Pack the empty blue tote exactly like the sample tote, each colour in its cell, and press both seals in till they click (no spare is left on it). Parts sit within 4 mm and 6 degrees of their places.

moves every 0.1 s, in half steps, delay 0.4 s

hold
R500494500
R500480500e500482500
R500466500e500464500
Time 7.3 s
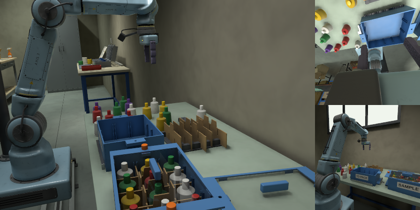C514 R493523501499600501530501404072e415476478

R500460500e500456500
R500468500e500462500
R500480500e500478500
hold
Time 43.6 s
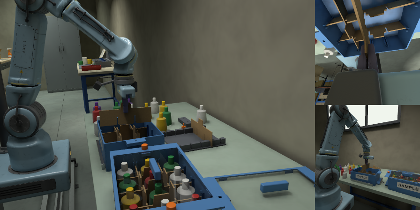C514 R472563472496600500530501405002e407465472

R500514500
R502514500
R504510500
R504508502
R502506502500500496500
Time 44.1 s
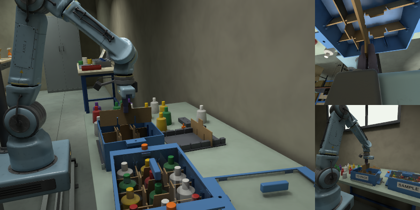C514 R472563472496600500529501404002e408465472

R500506500502500494500
R498508500502500494500
R500514500502500496500
R498520500
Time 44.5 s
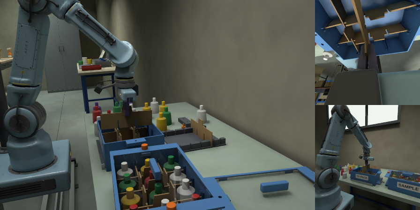C514 R473566472496600500529501404002e410466473

R500526500500500498500
R500532500
R500538500
R500544500
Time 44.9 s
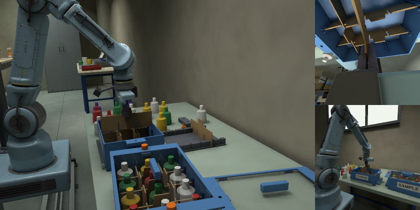C514 R473568472500600501529501404002e409466472

R500544500
R500542500
R500538500
R500536500
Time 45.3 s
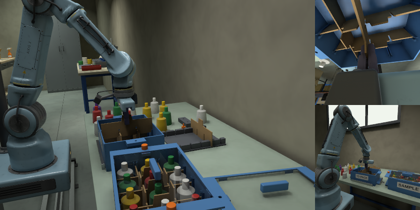C514 R473574472501600501529501404002e414467473

R500528500
R500516500
R500508500
hold
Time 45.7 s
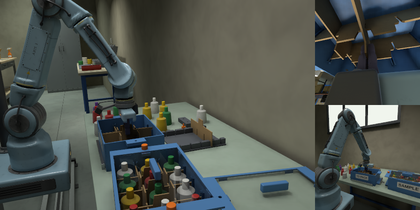C514 R473584472501600501529501404002e421469473

hold
R500500500
hold
hold
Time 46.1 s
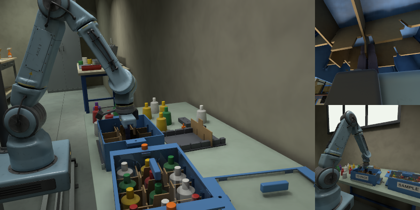C514 R473588472500600501529501404002e424471473

hold
R500500500500500500510
R500500500500500500506
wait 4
R500482502
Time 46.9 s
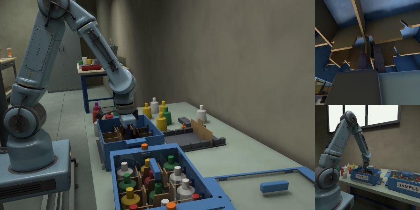C514 R473588472500600501529500404012e424471473

R500460504
R500434504
R508416504500504500500
R524412508500516500500
R542424513500528500504
R568452521500542502500
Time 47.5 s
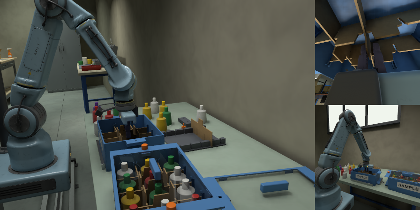C514 R473584472501600501529500404012e421469473

R584482525500552502500
R598504528500560500500
R598514530500562500500
R598518530502562500500
